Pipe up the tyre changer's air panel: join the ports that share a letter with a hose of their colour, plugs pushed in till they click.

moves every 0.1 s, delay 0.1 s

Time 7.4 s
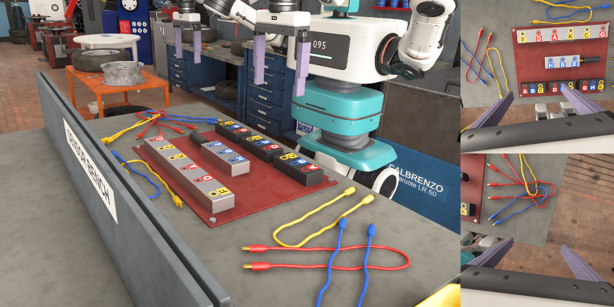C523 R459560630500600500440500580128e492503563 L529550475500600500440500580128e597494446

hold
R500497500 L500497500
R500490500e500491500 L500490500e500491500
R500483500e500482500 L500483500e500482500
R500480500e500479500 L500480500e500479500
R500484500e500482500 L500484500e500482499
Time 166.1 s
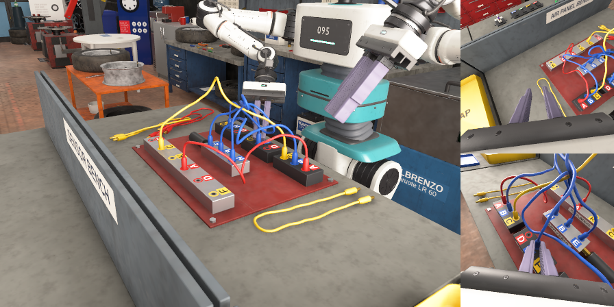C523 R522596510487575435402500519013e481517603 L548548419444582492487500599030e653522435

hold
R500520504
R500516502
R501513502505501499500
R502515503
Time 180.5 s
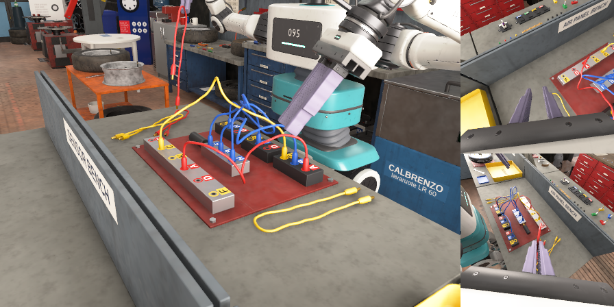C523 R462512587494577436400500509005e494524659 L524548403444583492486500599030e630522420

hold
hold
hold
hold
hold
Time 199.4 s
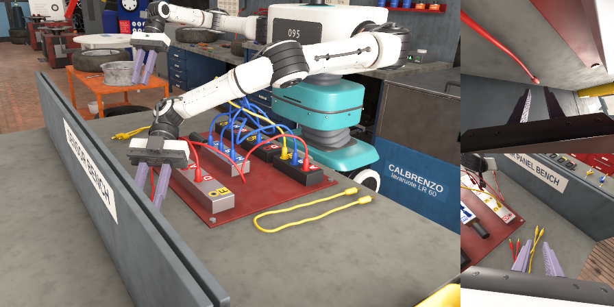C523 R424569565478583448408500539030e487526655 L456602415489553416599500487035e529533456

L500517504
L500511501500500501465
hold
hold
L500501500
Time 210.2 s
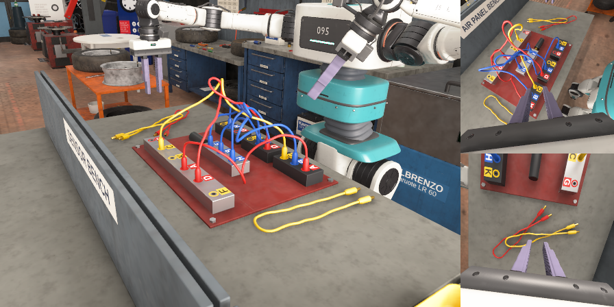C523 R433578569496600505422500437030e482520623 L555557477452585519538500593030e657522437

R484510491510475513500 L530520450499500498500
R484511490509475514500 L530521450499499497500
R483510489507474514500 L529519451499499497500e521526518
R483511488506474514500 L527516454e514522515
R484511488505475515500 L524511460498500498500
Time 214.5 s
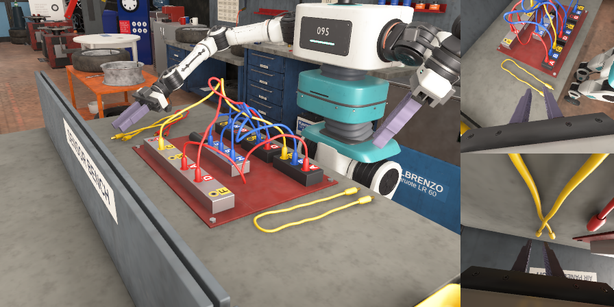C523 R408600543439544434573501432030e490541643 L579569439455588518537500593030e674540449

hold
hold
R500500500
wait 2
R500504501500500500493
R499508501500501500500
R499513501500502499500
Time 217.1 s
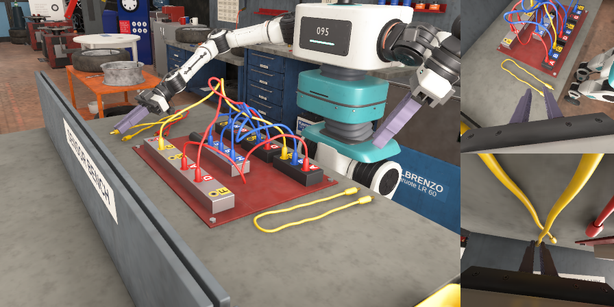C523 R408599544432547443564499423013e489539642 L579569439455588518537500593030e674541449

R509481506505526490500
R511482507505527490500
R514482507504528489500
R517483506503528489500
R520485506502528489500
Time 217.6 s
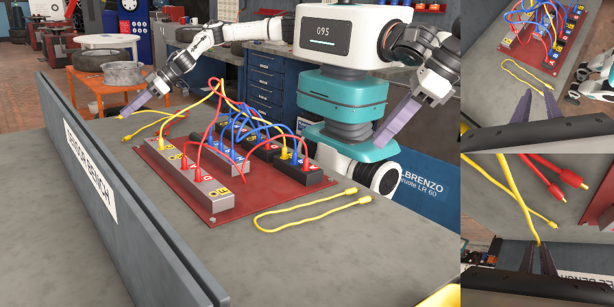C523 R414589548425564484520499402013e483534629 L579569439455588518537500593030e674540449

R522487506500528489500
R523488505499528489500
R524489505498528489500
R526491504497527489500
R527492504496527490500
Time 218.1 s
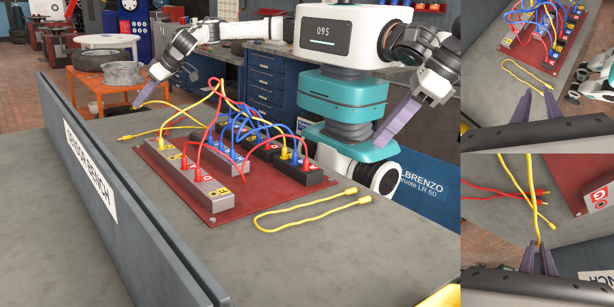C523 R426582551441579519468499405013e480531611 L579569439455588518537500593030e674540449

R528493503495527490500e500489479 Le500499500
R528494503494527491500e500481485 Le500500500
R528495502493527492500e501477491
R528496501492527492500e501479495
R528495501491527492500e501480500
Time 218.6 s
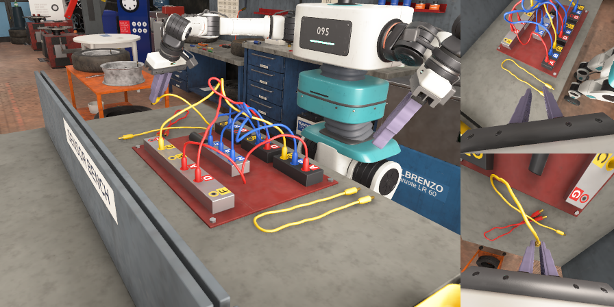C523 R442579553469590532425498433013e480522604 L579569439455588518537500593030e673541449

R529496500490527493500e502478506
R528498500489528495500e502483513
R528498499489528496500e501493516
R528498499489527497500
R527499498489527498500
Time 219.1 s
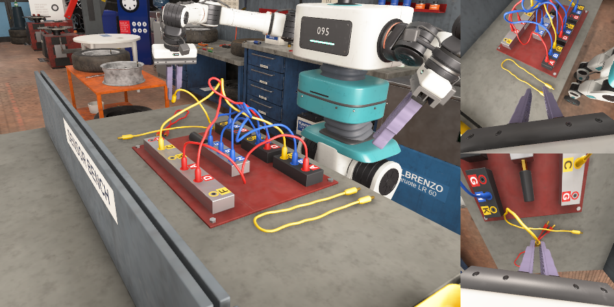C523 R457577553493597523402498480013e481515611 L579569439455588518537500593030e673541449

R526499498489527499500
R526500498489527499500
R525500498489527501500
R524501497489527502500
R524501498490527503500
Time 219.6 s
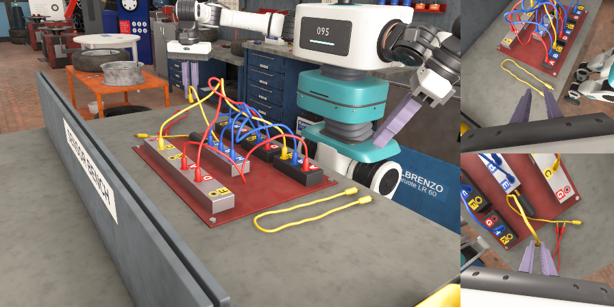C523 R470577552499600505403498526013e482518622 L579569439455588518537500593030e673541449

R523502498490527504500e506498522
R522502498491527505500e505498518
R522502499491528506500e504500513
R522504500492528507500
R521505500493527508500
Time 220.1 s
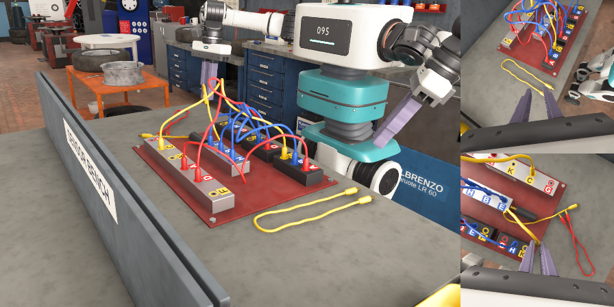C523 R483578551488599490429499570013e485518632 L579569439455588518537500593030e674540450

R520505501494527509500
R520506501495527509500
R519508502495527509500
R517510503496527509500e494495461
R510516502498522508500e493501465
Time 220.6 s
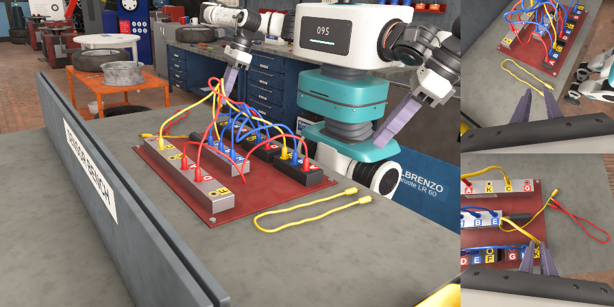C523 R495582552463593492477500597013e482517620 L579569439455588518537500593030e674540449

R502520501499515505500
R497518501499508502500 L500500500
R496513501
hold
R500501499
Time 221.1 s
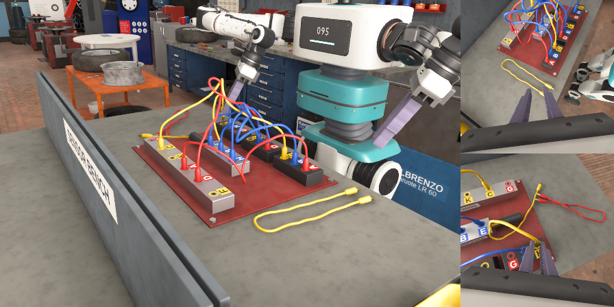C523 R495590552456590498496500600013e480521614 L579569439455588518537500593030e674541450

hold
hold
R500502500499500501500
R501505499
R501508499
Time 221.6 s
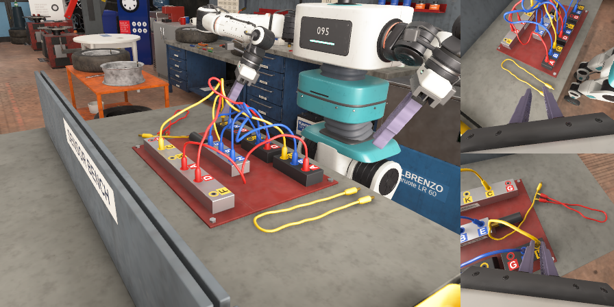C523 R495590552456590497496501600013e480521614 L579569439455588518537500593030e674541450

R501509500
R500510500
R500512500
R501515500500500499500
R502517501501500497500
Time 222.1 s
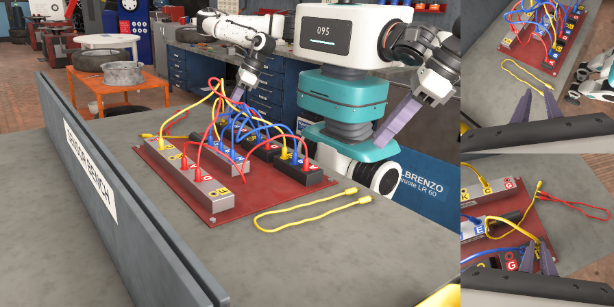C523 R496595552455589497496501600013e480524612 L579569439455588518537500593030e674540450

R502519501501500495500
R503521502
R503517502501499495500
R503515501501499495500
R502508500500499497500e500499503
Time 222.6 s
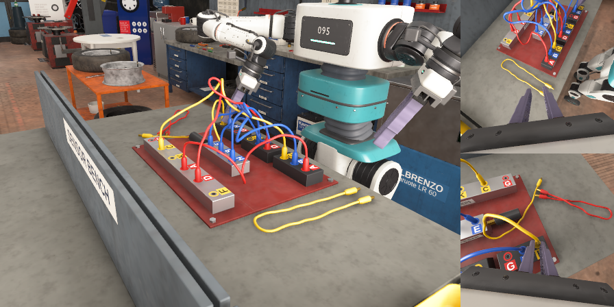C523 R496597552454589498497501600013e480525612 L579569439455588518537500593030e674541450

R500500499499499498500
R500498499499500499500
hold
hold
hold
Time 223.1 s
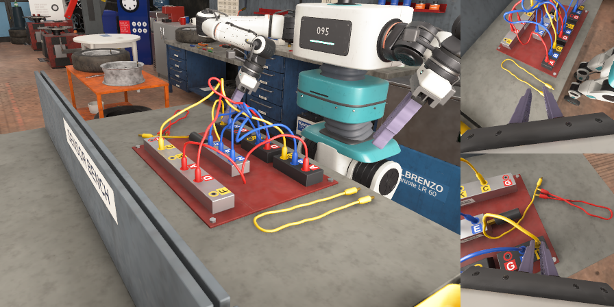C523 R496597552455589498496501600013e480524612 L579569439455588518537500593030e674540450

R500498499500500500512
hold
hold
hold
hold
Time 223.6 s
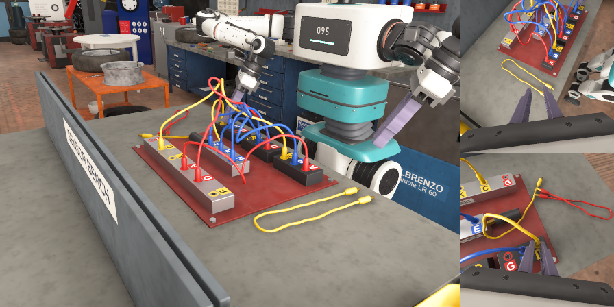C523 R496596552455589498497501600025e480524612 L579569439455588518537500593030e674540450

hold
R501500500
R503494500
R505486501500499500505
R510475501500498499500
R513465500500495497500
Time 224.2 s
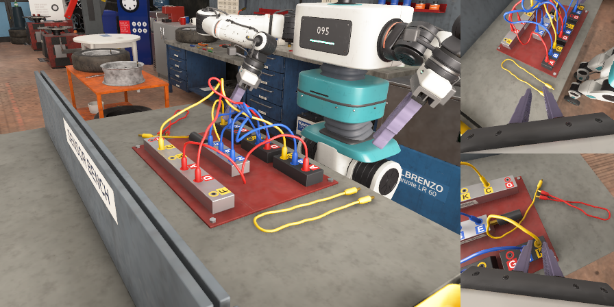C523 R497592552455589497495501600025e480521612 L579569439455588518537500593030e674540450

R511463499502487494500
R506467498503478490500
R493480497504474488500
R482492496505473488500
R476498496506473489500
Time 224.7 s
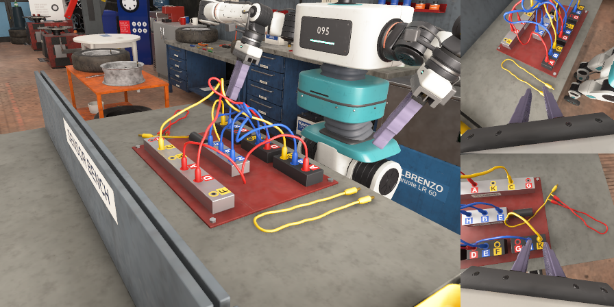C523 R499576551472596489462500593030e483516627 L579569439455588518537500593030e674540450

R475499496507472490500
R475500497508472490500
R475501498509473491500e498498490
R475501498510473493500e496497482
R475500499511472494500
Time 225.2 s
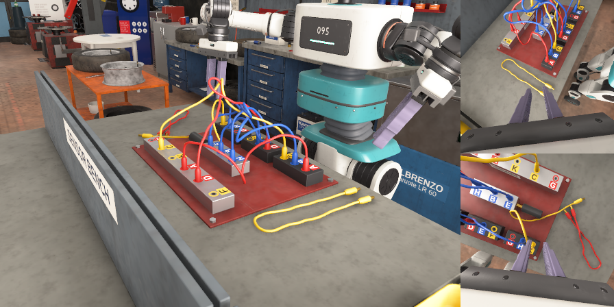C523 R485575549497600496422500562030e483518625 L579569439455588518537500593030e674541450

R474502500512472495500
R473503500512472496500
R472503500512472497500e498492468
R471503500512473499500e501484470
R470503500512473501500e503481470
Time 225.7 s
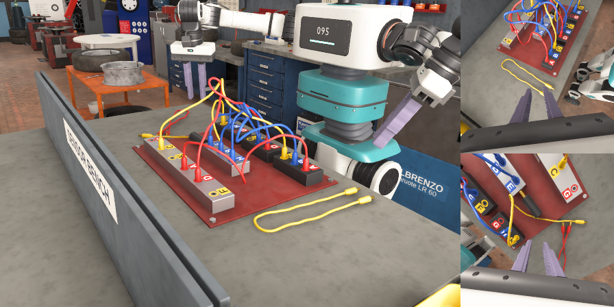C523 R471577549503598519401500514030e481515609 L579569439455588518537500593030e674541450

R470505499513472502500e504487470
R470506499513472503500
R470507499512473504500
R469509499512473505500
R470511498511472506500
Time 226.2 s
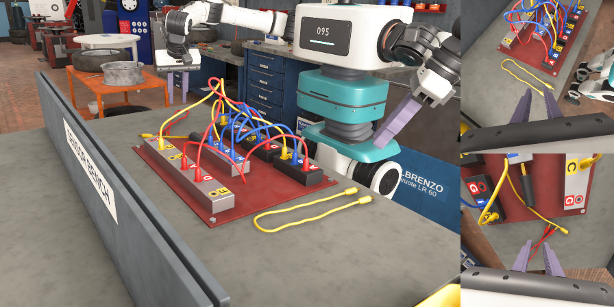C523 R454580549484591539407499464030e483513594 L579569439455588518537500593030e674541450

R471512497511472507500
R472513496510473508500
R473516496509473509500e500500501
R475518496508472510500e498503506
R479519495506473511500e496510512
